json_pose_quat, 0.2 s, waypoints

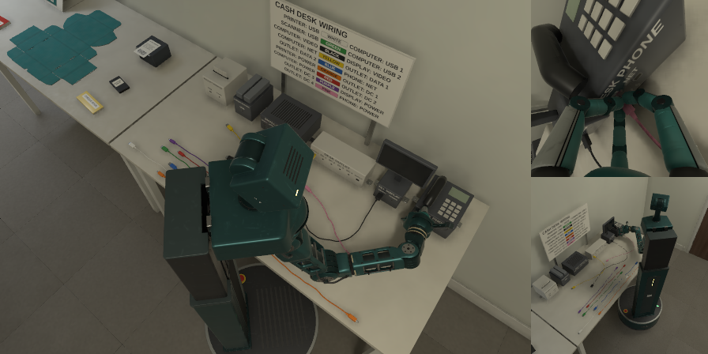R 604 154 53, 40 57 -72, -44 -56 -70, 2, tips 0 -2 144, 11 7 149, -11 6 149. Base. Camera 21 -381 1292, 4 53 -85, 99 -11 -3
{"arm": {"position": [0.604, 0.154, 0.053], "rotation": [0.361, -0.878, 0.296, -0.109], "gripper": 0.002, "thumb": [0.000, -0.002, 0.144], "index": [0.011, 0.007, 0.149], "middle": [-0.011, 0.006, 0.149]}, "base": [0.000, 0.000, 0.000]}

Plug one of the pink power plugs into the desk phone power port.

{"arm": {"position": [0.609, 0.163, 0.048], "rotation": [0.362, -0.878, 0.294, -0.108], "gripper": 0.012, "thumb": [0.000, 0.007, 0.138], "index": [-0.016, -0.009, 0.127], "middle": [0.015, -0.009, 0.128]}}
